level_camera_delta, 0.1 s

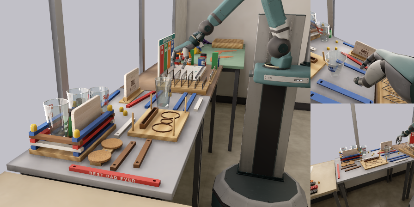R 122 320 1548, -13 95 -30, -92 0 38, 18, tips 15 24 124, 16 70 125, 6 44 74. Base. Camera 1312, 0 32 95, 100 -1 0

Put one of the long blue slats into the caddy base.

R500500500500500500499t501500500i500500500m500500500 B473500495
